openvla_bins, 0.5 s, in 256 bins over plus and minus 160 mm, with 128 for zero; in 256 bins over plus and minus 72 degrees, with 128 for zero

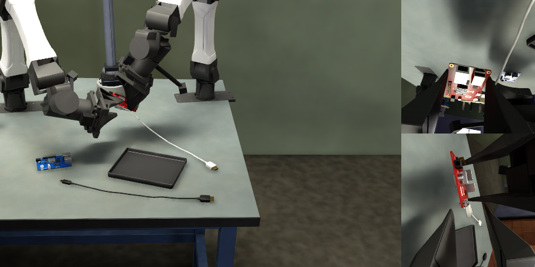R -228 -71 1384, 84 14 52, 42 -78 -47, 44. L -188 -87 1426, -64 66 39, 2 52 -85, 55. Camera 1586, 5 -87 -49

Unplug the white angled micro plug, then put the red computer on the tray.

129 128 128 128 129 128 0 128 128 128 128 128 128 152
